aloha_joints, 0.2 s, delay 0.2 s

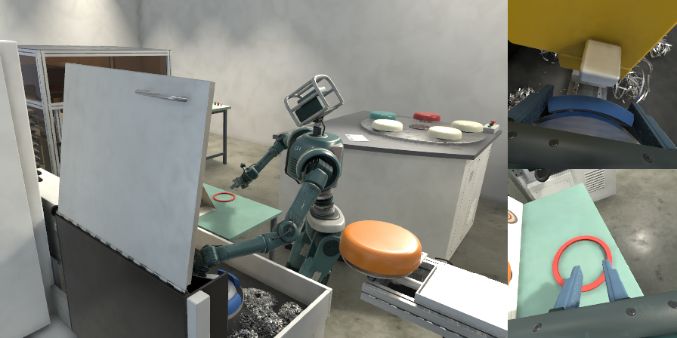R joints 46 75 -85 114 10 -76 -65, 419 -474 888, 50 -59 -64, -76 -65 0, 30. L joints 34 42 -7 47 -101 70 -73, 574 469 873, 51 -44 -73, -66 -75 -1, 110. Torso joints 465. Base. Camera 346 1738 1747, -2 -95 -32, -100 1 3
[0.595, 0.732, -0.122, 0.827, -1.771, 1.218, -1.268, 1.00, 0.797, 1.313, -1.477, 1.990, 0.170, -1.321, -1.126, 0.28, 0.465, 0.000, 0.000, 0.000]

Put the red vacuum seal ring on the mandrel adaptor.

[0.470, 0.809, -0.009, 1.074, -1.757, 1.291, -1.120, 1.00, 0.767, 1.331, -1.481, 1.912, 0.185, -1.288, -1.062, 0.28, 0.465, 0.000, 0.000, 0.000]
